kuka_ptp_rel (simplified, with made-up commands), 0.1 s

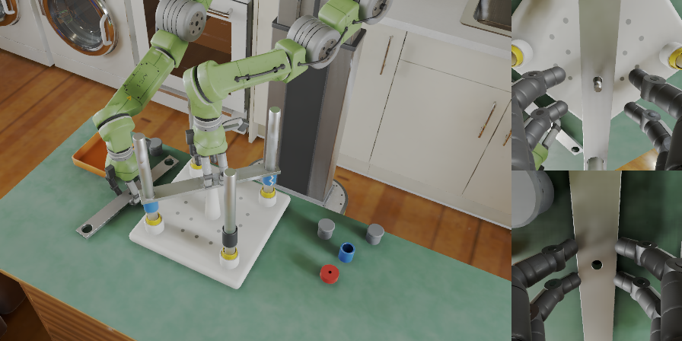R joints 4 34 11 26 155 85 71, 594 -237 15, -1 1 -100, 18 98 0, 32, tips 18 -24 146, 18 24 146, -18 24 146, -18 -24 146. L joints -23 19 40 43 134 127 22, 565 -4 191, 0 1 -100, 71 70 1, 57, tips 19 37 146, 18 -37 147, -18 -37 146, -18 37 147. Torso joints 847. Base. Camera 1264 419 1081, -62 -27 -74, -44 90 4

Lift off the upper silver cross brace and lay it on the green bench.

R: PTP_REL {A1 0.05, A2 0.43, A3 -0.40, A4 -0.28, A5 0.11, A6 -0.30, A7 0.07}
R: GRIP(17.2)
L: PTP_REL {A1 0.02, A2 0.09, A3 -0.08, A4 -0.06, A5 0.04, A6 -0.05, A7 0.02}
